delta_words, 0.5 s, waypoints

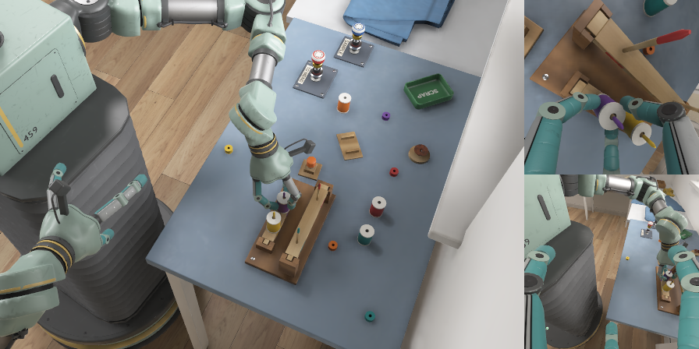R -268 838 477, 20 45 87, 83 39 -39, 142, tips 0 -82 147, 71 41 147, -71 41 147. L 51 1114 624, 29 91 -31, 66 -42 -62, 28, tips 0 20 145, 21 -12 146, -19 -11 146. Camera 1184, 0 85 53, 100 0 0

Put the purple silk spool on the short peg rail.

R right 0 tipaway 0 L down 1 near 1 close 1t500501500i501500500m499499500
